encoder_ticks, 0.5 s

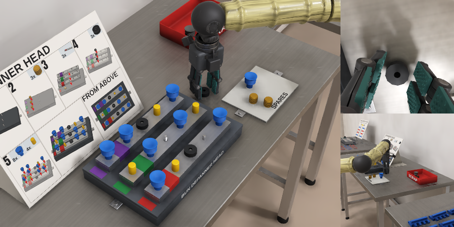R joints 119 68 69 108 -78 -93 -100, 673 -427 880, 0 0 -100, -67 -75 0, 41. Torso joints 429. Base. Camera 343 642 1871, 27 -66 -70, -93 -38 0
3405,2823,2838,3272,1161,985,907,41,429,0,0,2048

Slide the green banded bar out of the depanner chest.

3463,2770,2882,3234,1231,907,1026,54,429,0,0,2048
